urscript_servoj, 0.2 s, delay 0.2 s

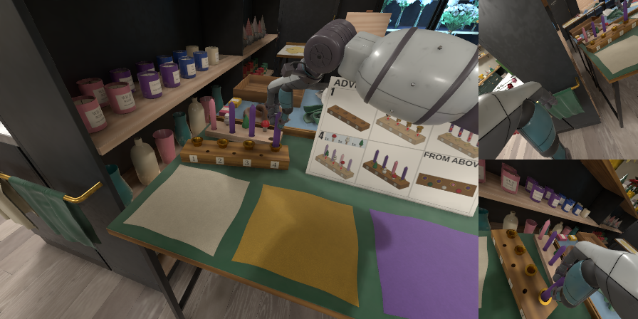R joints 123 39 -77 94 72 -68 29, 863 -72 147, 0 2 -100, 88 47 1, 12, tips 22 42 153, 30 73 154, 5 75 154. L joints -2 55 75 129 82 -94 5, 409 599 154, 0 0 -100, -100 0 0, 119, tips 21 13 152, 30 -130 154, 6 -130 154. Torso joints 283. Base. Head 4 37. Camera 264 6 446, 80 6 -60, 7 -100 0
servoj([2.1498, 0.6744, -1.3356, 1.6438, 1.2533, -1.1901, 0.5090]) # right
rq_move(230) # right
set_thumb([0.022, 0.042, 0.153]) # right
set_index([0.030, 0.073, 0.154]) # right
set_middle([0.005, 0.075, 0.154]) # right
servoj([-0.0291, 0.9603, 1.3150, 2.2534, 1.4311, -1.6396, 0.0870]) # left
rq_move(0) # left
set_thumb([0.021, 0.013, 0.152]) # left
set_index([0.030, -0.130, 0.154]) # left
set_middle([0.006, -0.130, 0.154]) # left
set_torso([0.283])
set_base([0.000, 0.000, 0.0000])
set_head([0.0692, 0.6465])

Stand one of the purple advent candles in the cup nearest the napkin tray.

servoj([2.1403, 0.6747, -1.3378, 1.6442, 1.2455, -1.1829, 0.5100]) # right
rq_move(255) # right
set_thumb([0.022, 0.052, 0.150]) # right
set_index([0.029, 0.067, 0.153]) # right
set_middle([0.006, 0.071, 0.152]) # right
servoj([-0.0293, 0.9618, 1.3131, 2.2527, 1.4303, -1.6386, 0.0880]) # left
set_base([0.000, 0.000, 0.0001])
set_head([0.0702, 0.6462])
